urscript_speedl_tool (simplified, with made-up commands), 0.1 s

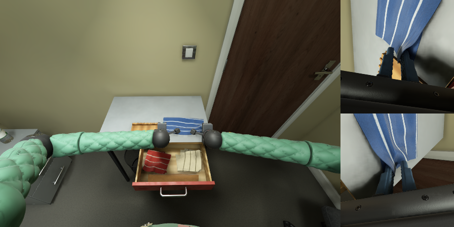R 201 691 523, 0 64 76, -1 -76 64, 15. L -45 690 527, 0 65 76, 0 76 -65, 15. Base. Head 0 46. Camera 1516, 0 72 69, 100 0 0

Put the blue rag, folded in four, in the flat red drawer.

right: speedl(in_tool([0.001, -0.017, -0.045, 0.00, 0.00, 0.00]), a=5)
right: rq_move(220)
left: speedl(in_tool([0.000, 0.015, -0.043, 0.00, 0.00, 0.00]), a=5)
left: rq_move(221)
set_base([0.000, 0.000, 0.00])
set_head([0.00, 0.00])
